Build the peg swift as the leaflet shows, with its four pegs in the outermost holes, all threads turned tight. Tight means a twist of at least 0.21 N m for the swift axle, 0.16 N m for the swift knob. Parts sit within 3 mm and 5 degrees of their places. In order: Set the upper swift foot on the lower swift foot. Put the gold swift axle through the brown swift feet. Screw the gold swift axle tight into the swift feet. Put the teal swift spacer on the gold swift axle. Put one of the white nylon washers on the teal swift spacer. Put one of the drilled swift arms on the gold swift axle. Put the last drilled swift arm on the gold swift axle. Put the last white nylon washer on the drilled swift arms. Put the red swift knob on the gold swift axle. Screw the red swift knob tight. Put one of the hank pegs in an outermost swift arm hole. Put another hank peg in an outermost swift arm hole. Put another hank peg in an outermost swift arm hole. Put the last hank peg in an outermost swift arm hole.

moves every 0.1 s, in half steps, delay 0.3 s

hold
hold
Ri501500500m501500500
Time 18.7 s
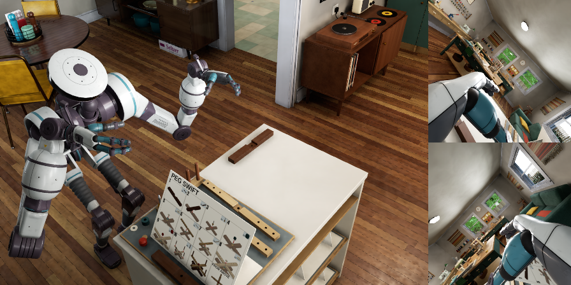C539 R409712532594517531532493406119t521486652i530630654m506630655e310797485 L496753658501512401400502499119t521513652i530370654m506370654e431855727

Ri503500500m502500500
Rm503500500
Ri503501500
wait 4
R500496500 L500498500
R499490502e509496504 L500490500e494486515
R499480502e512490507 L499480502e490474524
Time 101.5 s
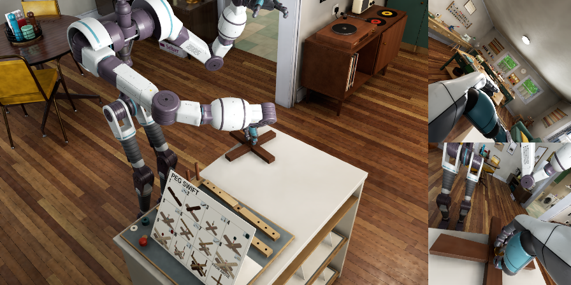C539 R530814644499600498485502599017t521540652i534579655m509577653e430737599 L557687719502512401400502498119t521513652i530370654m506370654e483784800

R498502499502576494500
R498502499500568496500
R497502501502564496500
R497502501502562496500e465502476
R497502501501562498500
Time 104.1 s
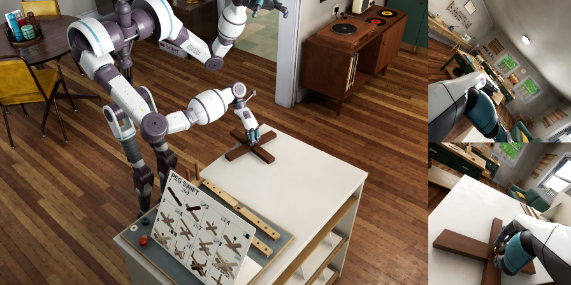C539 R528814644500600500538500407016t521541651i535580655m508575652e421763608 L557687719502512401400502498119t521513652i530370654m506370654e483784800

R500498500499470502500t500499500m500501500
R499498497499448502500t500495500i499504500m500505500e470476448
R500500496502424501500t501490501i499507499m501511501
R500500496502410501500t501491501i499506499m501512501e445460420
R500500496502406501500i499503500m501506501
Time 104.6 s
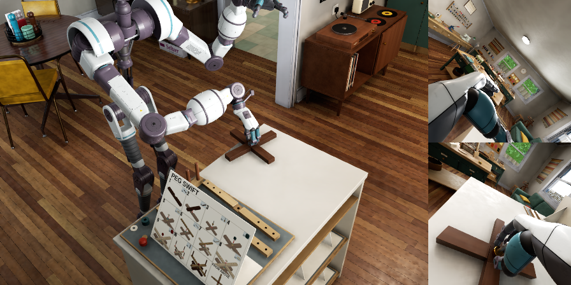C539 R528814644500600499552499415021t520539651i535582655m508578653e417761602 L557687719502512401400502498119t521514652i530370654m506370654e483784800

R501498494504406502500t500497501e456448431
R501502494504406502500
R502498494504412500500i500499500e479440452
R502498496504424500500
R504498495504432500500
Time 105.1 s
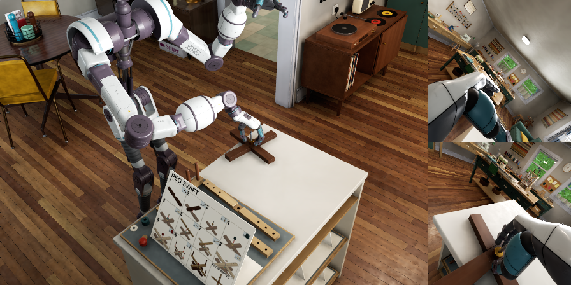C539 R528814644499600498596501473039t521529653i534589655m509589654e408751587 L557687719502512401400502498119t521514652i530370654m506370654e483784800

R503500497504436502500
R503498497504440502500e522458494
R503498497504442502500
R503500497504440502500
R502500501503438503500
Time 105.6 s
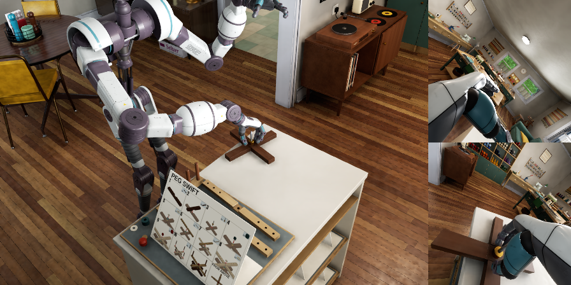C539 R529814643500600498588501548039t521528653i534588655m509588654e409735579 L557687719502512401400502498119t521514652i530370654m506370654e483784800

R504500502501436503500e535532541
R503500503501428503500e546536555
R501502503500418504500
R503502503498412504500
R504500506498408504500
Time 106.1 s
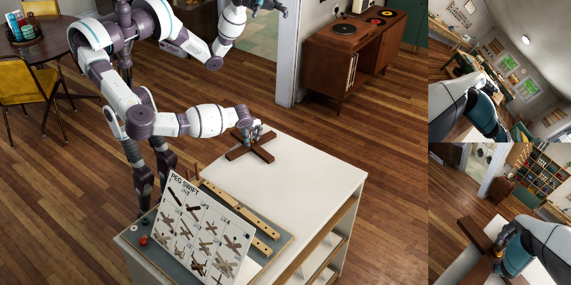C539 R530814643501600499553500585039t521528653i534588655m509588654e414738584 L557687719502512401400502498119t521514652i530370654m506370654e483784800

R502500505498406504500e596472591
R502498505498406506500
R500496504496416505500
R499498506496434505500
R499496502497458503500
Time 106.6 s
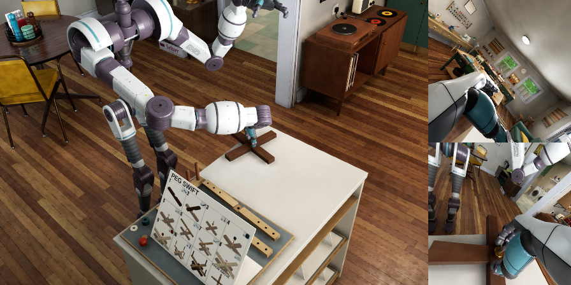C539 R530814643502600501475500597039t521528653i534588655m509588654e434738603 L557687719502512401400502498119t521514652i530370654m506370654e483784800

hold
R498500499499496502500
hold
hold
R500502500497500501500t500504500i500496500m500498501
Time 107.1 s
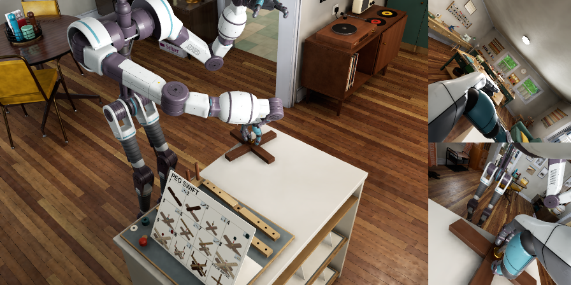C539 R530814644501600500431500573039t521528653i534588655m509588654e446733619 L557687719502512401400502498119t521513652i530370654m506370654e483784800

Rt500507500i500493500m500494501
R500502500t500510500i500490500m500491500
Rt500511500i500489500m500489500
Rt500504500i500498500m500494500
Rt500498500i499501499m500495500
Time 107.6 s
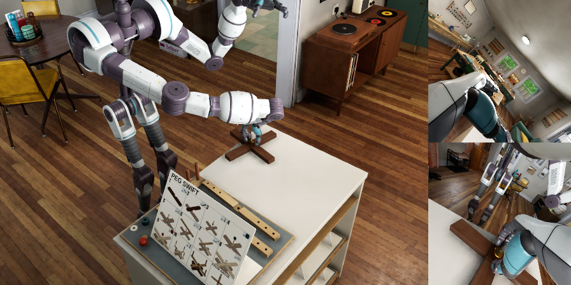C539 R530814644500600499431501572031t521533653i534583655m509585655e447733619 L557687720502512401400502498119t521514652i530370654m506370654e483784800

Rt501507498i499494498m500497498
R500502500500502500500t502520494i498486497m500492496
R501500498500520500500t503528490i498483495m499488494e491500481
R501500498500540500500t503525492i498485496m499490496
R500502496501564498500t503527491i497484495m499490496
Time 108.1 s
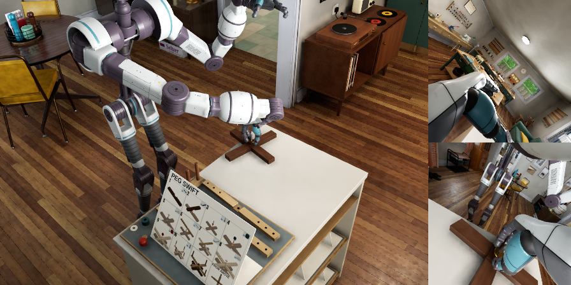C539 R530814644500600499431501572020t521538653i534579655m509577655e446733619 L557687719502512401400502498119t521513652i530370654m506370654e483784800

R497502497501584498500t505530489i496482494m500489495e427528407
R498502495502594496500t505531488i496481494m500488495
R498504495502596496500t506534486i496480493m500487494e406526405
R496504494502594496500
R495504496502590496500t506532487i496481493e414508426
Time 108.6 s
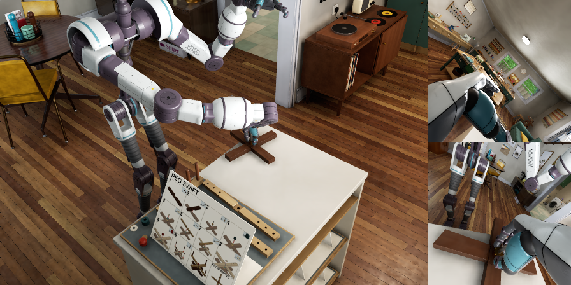C539 R530814644499600498469501595016t520539653i535578655m508575653e437736606 L557687720502512401400502498119t521514652i530370654m506370654e483784800

R497502497502582496500t507531488m500487495
R497502497502572496500
R496502498500568496500t506529489i496482494m500488495
R496502498499564497500m500489495e462500473
R496502498499562497500t506527490i496483494
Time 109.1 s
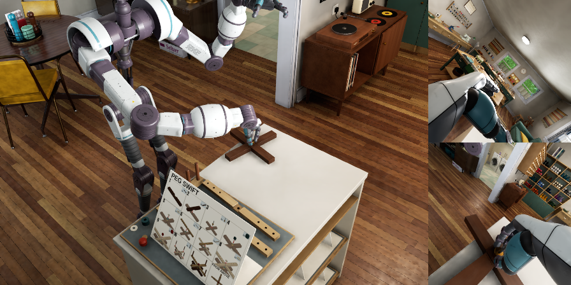C539 R530814643498600499556501583016t520540653i535578655m508575654e413739584 L557687719502512401400502498119t521513652i530370654m506370654e483784800

R496502500499562497500t506526491m499490496
R496502500499562497500
R497502503498564499500
R497504503498570499500
R497504503498582499500
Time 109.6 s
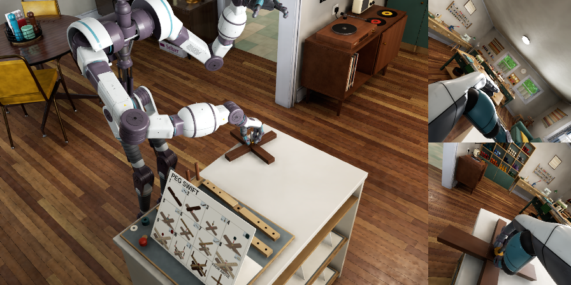C539 R529814643499600500590501543016t520540653i535578655m509575654e407740580 L557687719502512401400502498119t521514652i530370654m506370654e483784800

R496504505498590499500t507527490m500490495e519556547
R498504506496594498500
R498502506496596500500t507529489i496481493m500489495e548548571
R499502508496596500500
R499502508496590500500t507530489i496480493m500488495e558536582
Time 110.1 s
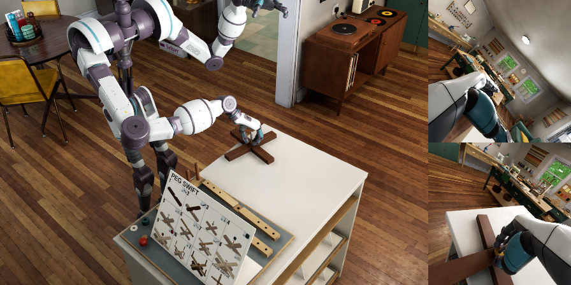C539 R528814643500600501594501466016t520540653i535578655m508575654e407755590 L557687719502512401400502498119t521513652i530370654m506370654e483784800

R499502506496572500500t507531488e551524570
R500502504497548503500
R500502504497524503500
hold
hold
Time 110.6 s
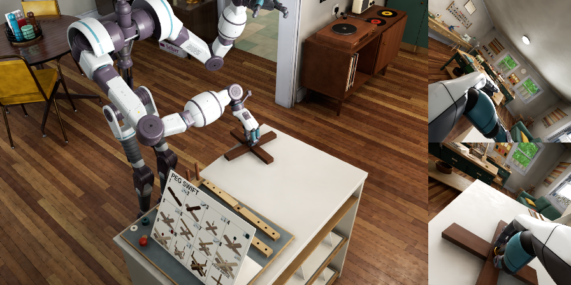C539 R528814644501600501548500412016t520540653i534578655m508575654e418763605 L557687719502512401400502498119t521513652i530370654m506370654e483784800

hold
Rt505520494i498486496m500492497
Rt501505499i499497499m500498499
R499500502500498500500t500499500i500501500m500501500
R499500502500494500500
R500500500499478502500t500499500
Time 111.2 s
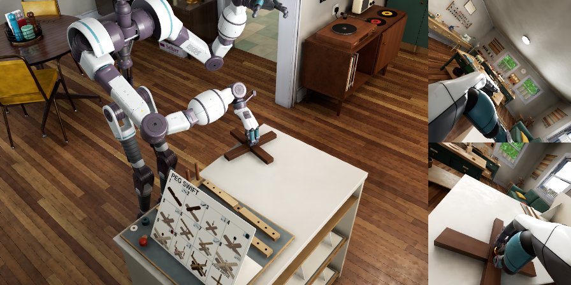C539 R528814644500600499538499408017t520540653i535579655m508576654e420764608 L557687719502512401400502498119t521514652i530370654m506370654e483784800

R500500500501460503500t500499500i499500500m500501500
R499500497502436501500t500496500i499503500m500503500e460472437
R500498496502416501500t501492500i499506499m500508500
R501498494502408501500t501491500i499508498m501511499e447456421
R501502494504406502500i500505499m501508500
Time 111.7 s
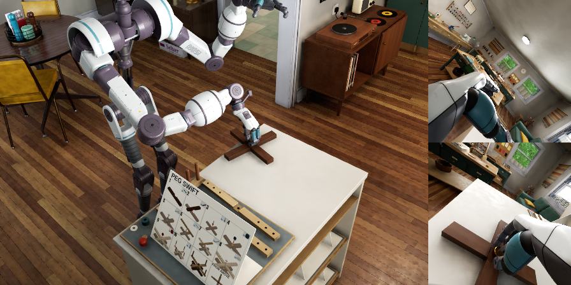C539 R528814644499600499557500418022t520538653i534582656m508578654e418763604 L557687719502512401400502498119t521514652i530370654m506370654e483784800

R501500494504408500500i500502500m501503500e459450434
R502498494504410500500
R502498494504418500500i500499500
R502498494504428502500i500499500e504438471
R504498495504434502500e518434479
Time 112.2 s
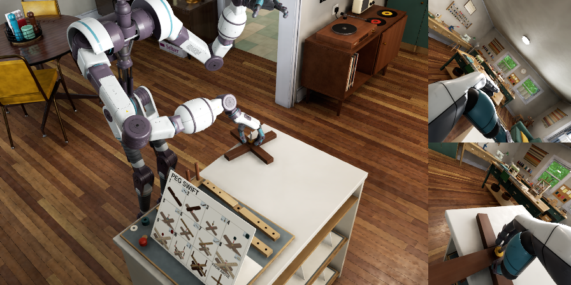C539 R528814644499600497600501498039t521529653i534589654m509588654e406748583 L557687719502512401400502498119t521513652i530370654m506370654e483784800

R507496494504438502500
R503500497504440502500
R503500497504440502500
R503500497503438503500
R504500500503434503500
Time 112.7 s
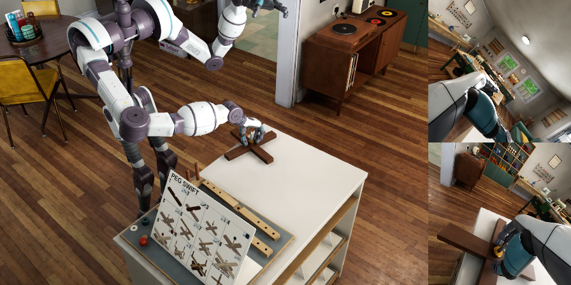C539 R529814643500600498583501556039t521529653i534588654m509588654e409735579 L557687719502512401400502498119t521513652i530370654m506370654e483784800

R503498503501430503500
R503500503501422503500
R503500503500414504500
R503500503500408504500
R504498506498406504500
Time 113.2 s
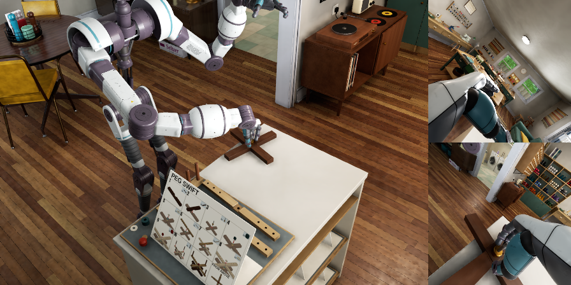C539 R529814643501600499532501595039t521528653i534588654m509587654e419739588 L557687719502512401400502498119t521514652i530370654m506370654e483784800

R502498505498406506500
R502498505498410506500e587466601
R500498504498428506500
R499496502496448505500
R497498501497472503500
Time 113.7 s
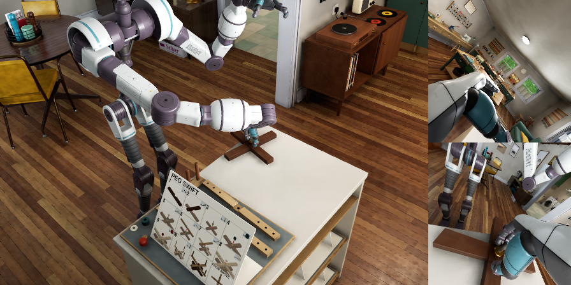C539 R530814644501600501450500587039t521528653i534588654m509587654e441735611 L557687719502512401400502498119t521513652i530370654m506370654e483784800

hold
hold
hold
Rt501501500i500498500m500499500
R500500500498502499500t501505500i500495500m500495500
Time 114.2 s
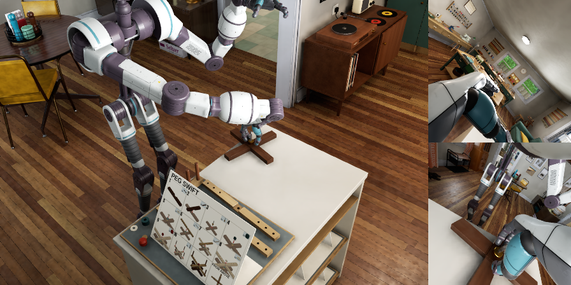C539 R530814644500600500431500572039t521528653i534588654m509587654e447733619 L557687719502512401400502498119t521514652i530370654m506370654e483784800

Rt500508500i500492500m500492500
R498500499500500500500t500510500i500490500m500490500
R498500499500498500500t500510500i500490500m500490500
Rt500500499i500499500m500501500
Rt501509497i499495498m500498498
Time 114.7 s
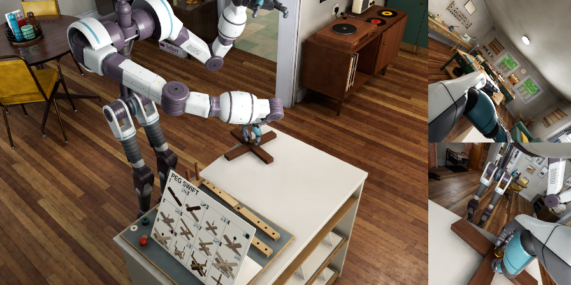C539 R530814644500600499431500573025t521535653i534581655m509580654e446733618 L557687719502512401400502498119t521514652i530370654m506370654e483784800

R501502498500504500500t503522491i498489495m499492495
R501502498500520500500t504529489i497485494m499487494
R501500498500540500500t503527490e473508462
R499500497501564498500t503528490i497481494m500486495
R499502497502584496500e427524412
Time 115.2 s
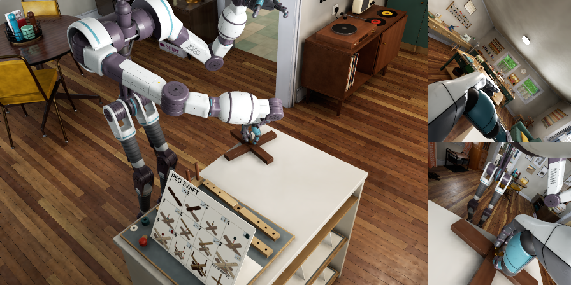C539 R530814644500600499433501574018t521540651i534579654m508577653e446733618 L557687719502512401400502498119t521514652i530370654m506370654e483784800

R497502497502594496500
R498502495502596496500t504528489m499486494e409524408
R497504497503594497500
R497504497503590497500e418508428
R497502497502580494500
